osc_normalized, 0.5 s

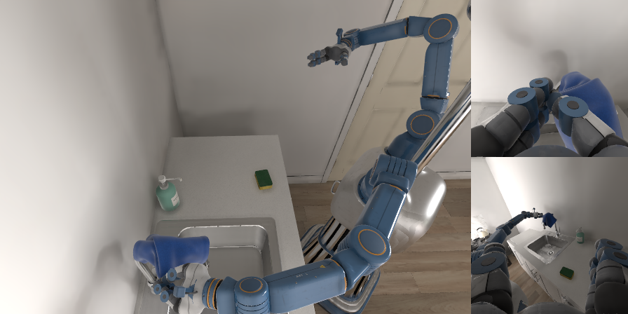R 444 -56 1415, -3 100 -7, 96 1 -28, 115, tips 0 -72 116, 15 70 117, -15 70 117. L 294 885 1265, 84 45 -30, 54 -74 39, 0, tips 0 2 115, 17 -4 118, -20 -7 119. Camera 40 910 1919, 46 -49 -74, -73 -68 0

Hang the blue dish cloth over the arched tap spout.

[0.000, 0.000, 0.000, 0.000, 0.000, 0.000, -1.00, 0.000, 0.000, 0.000, 0.000, 0.000, 0.000, 0.000, 0.000, 0.000, 0.030, -0.029, -0.286, -0.309, -0.305, -0.003, 1.00, 0.000, 0.000, 0.000, 0.000, 0.000, 0.000, 0.000, 0.000, 0.000]
